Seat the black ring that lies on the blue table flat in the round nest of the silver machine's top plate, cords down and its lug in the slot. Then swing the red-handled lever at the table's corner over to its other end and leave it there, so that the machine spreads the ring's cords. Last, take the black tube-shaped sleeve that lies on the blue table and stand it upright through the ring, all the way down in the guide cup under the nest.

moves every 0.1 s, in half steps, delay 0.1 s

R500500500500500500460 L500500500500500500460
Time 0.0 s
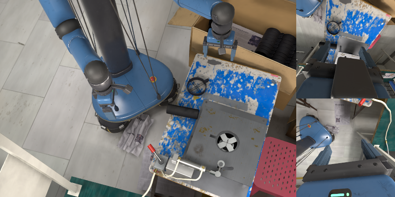C563 R441772378505600495500495400094e399738446 L544772430504600494597495475094e498735496

R504494498498502496460 L500498500500508500460
R512486495497506492460 L498498499499518502460
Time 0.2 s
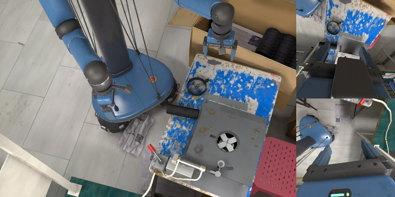C563 R441772378506600495500495400092e399738446 L544772430504600494596495473094e498735496

R527474487495514482460 L496496499495536503500
R544460480490522470460 L494494498492556503460
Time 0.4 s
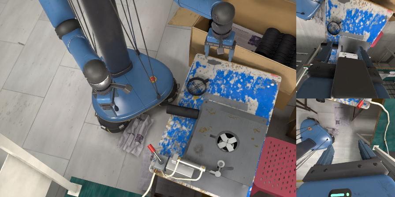C563 R444769376512599493495493400063e399738446 L544772429501600492592495461067e498735497

R556446475486528461460 L491492495489576504465
R566434470487532454464 L490492494485590502500
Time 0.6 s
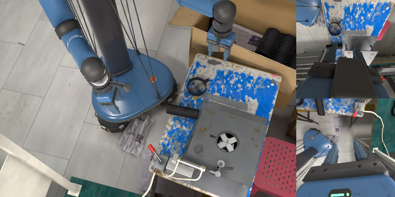C563 R450763374524596485483489402034e399738446 L543771429497599488578494437038e499736497

R570428468490532451500 L490490494482596503500
R570428468491530450500 L490490494479598500500
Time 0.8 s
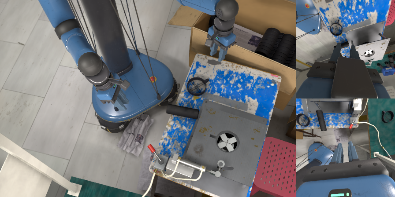C563 R458756370539589478469490405012e399738446 L542770428491598483550490414032e499736498

R565434469493526454500 L492490493477596496500
R555442474496522462500 L491490495473596495500
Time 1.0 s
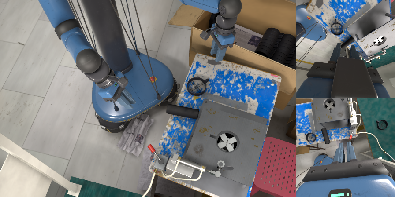C563 R465748367552580471458494409012e399738445 L541769427485597479517481403032e500735498

R541454480497516470500 L490488494470596492500
R526468488499510480500 L490490494467594489500
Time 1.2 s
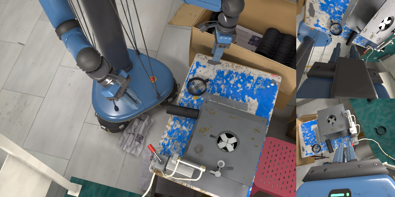C563 R470743364558574466452498412012e400737445 L540768427479594474481470406032e501735499

R514484493499506489500 L490490494465594488500
R504494498 L490488494462592488500
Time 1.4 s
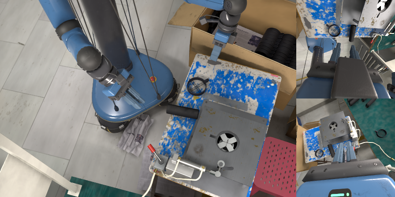C563 R472741363561571465449500414012e400737445 L539767426473592470449460424032e502735499

L490488494459590486500
R500500500 L490488494455588482500
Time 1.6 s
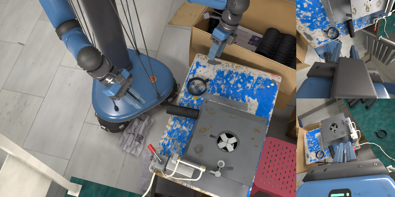C563 R472741363561571464449500414012e400737445 L538765425467588467425454452032e503735499

L490486494452586479500
L488486495449584479500
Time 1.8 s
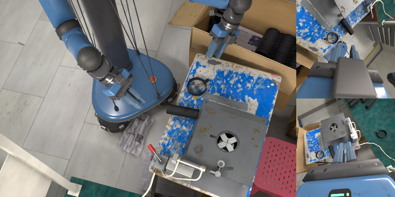C563 R472741363561571464449500414012e400737445 L537764424462585463412455487032e503735500

L490486494448582478500
L490486494446580477500
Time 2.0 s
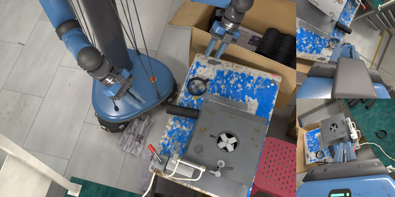C563 R472741363561571464449500414012e400737445 L535762424456580459410463524032e504735500

L490486494447572475500
L491488495452562476500
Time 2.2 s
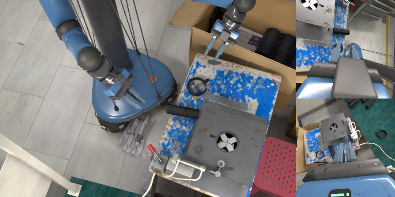C563 R472741363561571464449500414012e400737445 L534761423451576456419479554032e505735500

L494490498462548483500
L496494499475532489500
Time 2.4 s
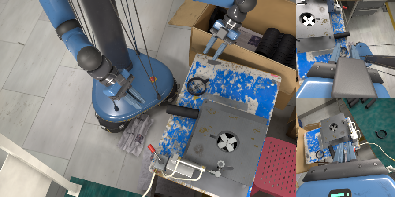C563 R472741363561571464449500414012e400737445 L534760423448572455430494571032e505735501

L497496500487516494500
L498498499494506498500
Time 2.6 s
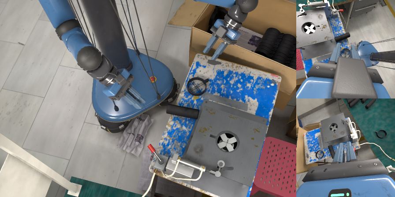C563 R472741363561571464449500414012e400737445 L533760423447571455434499575032e506735500

hold
hold
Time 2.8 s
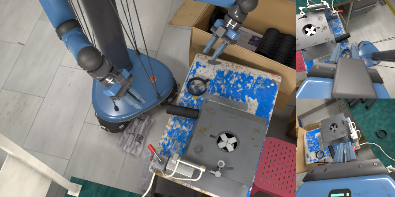C563 R472741363561571464449500414012e400737445 L533759422446571454435500576032e506735500

L499500502
R499502502 L499502502
R499510502e500510500 L500510500e500510500
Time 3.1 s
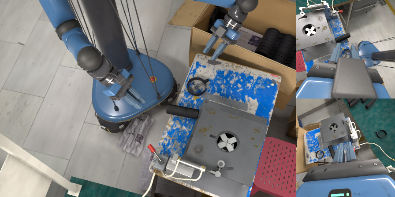C563 R472741363561571464449500414012e400737445 L533760423446571454435500576032e505735501

R500520500e500522500 L500520500e501522498
R500530500e501532498 L500530500e500534500
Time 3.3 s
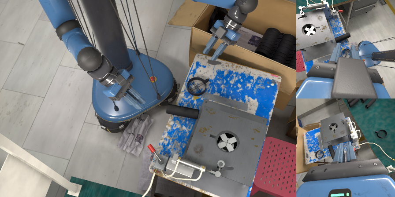C563 R472743364561571464449500414012e400740445 L533762423446571454435500576032e505737501

R500538500e500538500 L500538500e500538500
R500548500e497542503 L500548500e499540502
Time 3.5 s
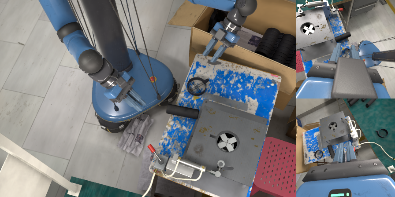C563 R472748363561571464449500414012e400744445 L533766423446571454435500576032e505741501

R500550500e497542503 L500550500e499540502
R500542500e499540502 L500542500e500540500
